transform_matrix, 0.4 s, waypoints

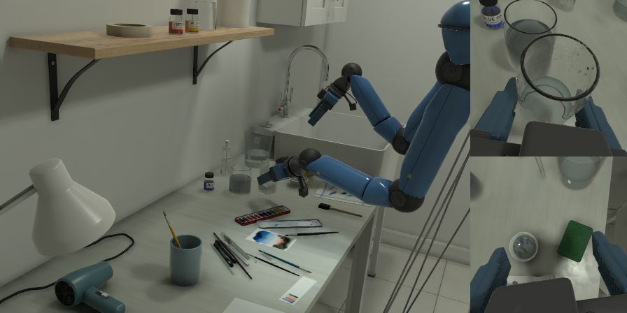R 595 -279 245, 52 16 -84, 30 -96 0, 94. L 630 26 86, 74 -38 -56, -45 -89 0, 63. Camera -4 1603 716, 42 -85 -31, -89 -46 6
right matrix: 0.799 0.297 0.524 0.595 0.247 -0.955 0.164 -0.279 0.549 -0.002 -0.836 0.245; gripper: 0.094
left matrix: 0.499 -0.454 0.738 0.630 -0.253 -0.891 -0.377 0.026 0.829 0.001 -0.559 0.086; gripper: 0.063

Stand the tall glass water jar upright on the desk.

right matrix: 0.799 0.296 0.524 0.595 0.247 -0.955 0.164 -0.279 0.549 -0.002 -0.836 0.246
left matrix: 0.548 -0.161 0.821 0.710 -0.086 -0.987 -0.136 0.155 0.832 0.004 -0.555 0.084; gripper: 0.054
